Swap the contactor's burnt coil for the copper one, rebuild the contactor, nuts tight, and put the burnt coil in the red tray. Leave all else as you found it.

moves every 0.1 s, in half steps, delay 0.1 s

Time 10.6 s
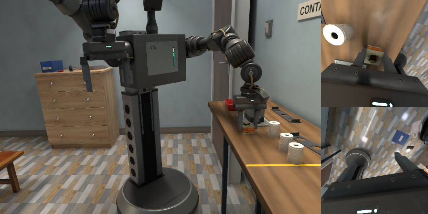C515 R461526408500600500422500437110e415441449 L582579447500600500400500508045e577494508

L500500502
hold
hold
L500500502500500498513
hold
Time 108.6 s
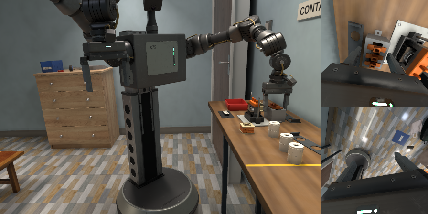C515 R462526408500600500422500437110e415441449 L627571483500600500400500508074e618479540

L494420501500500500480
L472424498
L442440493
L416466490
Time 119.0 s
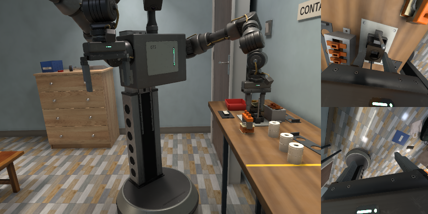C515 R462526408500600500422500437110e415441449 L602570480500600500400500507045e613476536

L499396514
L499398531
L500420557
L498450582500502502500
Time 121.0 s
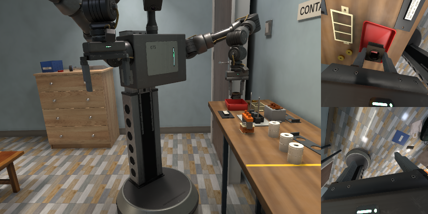C515 R461526408500600500422500437110e415441449 L601566537500600499400500509045e634473582

L496514489
L496534491502500500500
L499552496
L500554500
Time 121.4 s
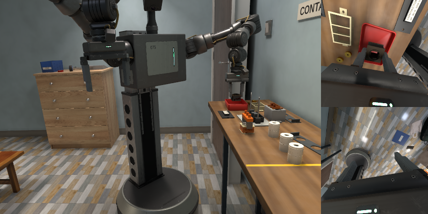C515 R461526408500600500422500437110e415441449 L601571535500600500400500509045e634477578

L500542500
L500522500
hold
hold
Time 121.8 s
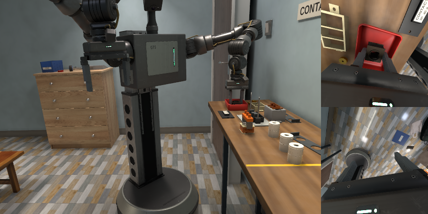C515 R462526408500600500422500437110e415441449 L601578535500600500400500509045e635482577

hold
hold
L500502502500500500512
hold
hold
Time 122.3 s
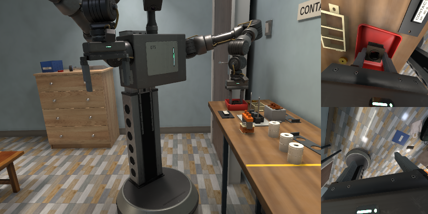C515 R461526408500600500422500437110e415441449 L601578535500600500400500509045e635482577

hold
hold
hold
L500486500
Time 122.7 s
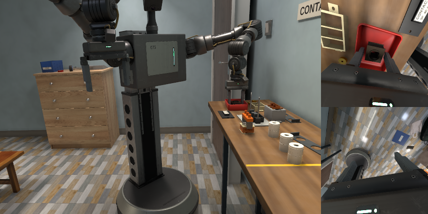C515 R461526408500600500422500437110e415441449 L601579535500600500400500509057e635482577

L500466500
L499438494e489450512
L497414485e481432510
L493406466e475428494
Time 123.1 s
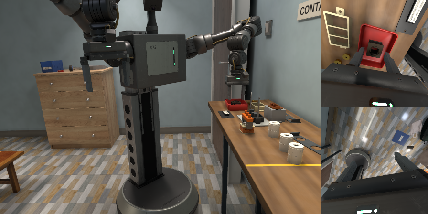C515 R462526408500600500422500437110e415441449 L601570535500600500400500509057e634477578

L488414444
L484428425500500500500
L481444410
L481460402
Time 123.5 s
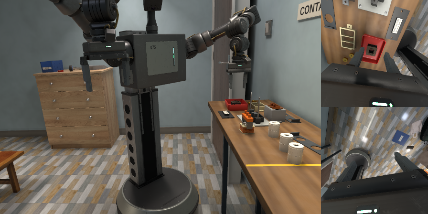C515 R461526408500600500422500437110e415441449 L598553523500600500400500509057e628464574

L480474397
L478484397
L478490395e448492413
L478494395
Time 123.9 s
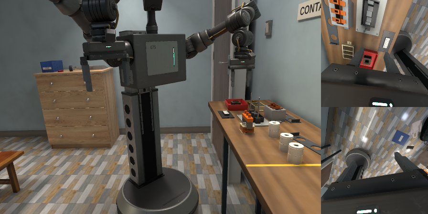C515 R461526408500600500422500437110e415441449 L594548502500600500400500509057e620460557

L479498393
L478502395
L478506395
L479510393
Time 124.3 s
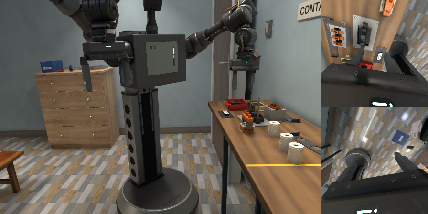C515 R461526408500600500422500437110e415441449 L589548480500600501400500509057e608461539

L479516393
L480524397
L482536404
L487546421
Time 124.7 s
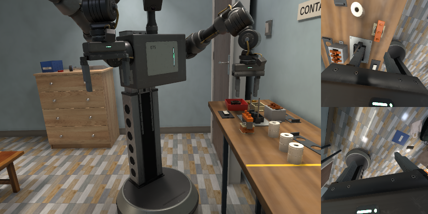C515 R461526408500600500422500437110e415441449 L584552459499600501400499509057e591467522

L490550451
L497538477
L501520494
hold
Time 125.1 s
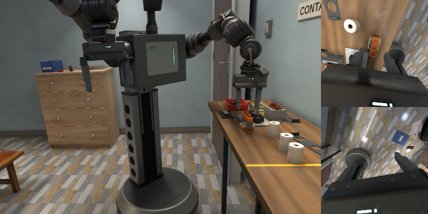C515 R461526408500600500422500437110e415441449 L582560450500600500400500509057e580477512

L502500502
L502500500500502500500
hold
hold
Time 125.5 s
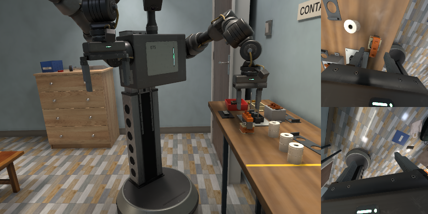C515 R461526408500600500422500437110e415441449 L583560450500600500400500510057e580477512

L500522500
L500548500
L500570500
L502576500
